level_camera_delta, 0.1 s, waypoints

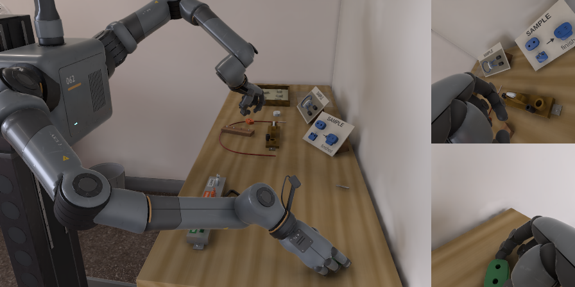R 253 580 677, 59 72 37, 46 8 -88, 26, tips 17 14 124, 26 71 124, 6 44 70, -13 40 62. L 114 440 1254, -5 97 25, -71 15 -69, 3, tips 17 -32 108, 25 -60 109, 6 -44 74, -13 -40 67. Base. Camera 592, -1 40 91, 100 2 0

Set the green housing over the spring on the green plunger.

R500503499499499500485t500515498i499489497m500500498r500500497 L500500499499499501499t500499500i500500500m500500500r500500499 B500500500
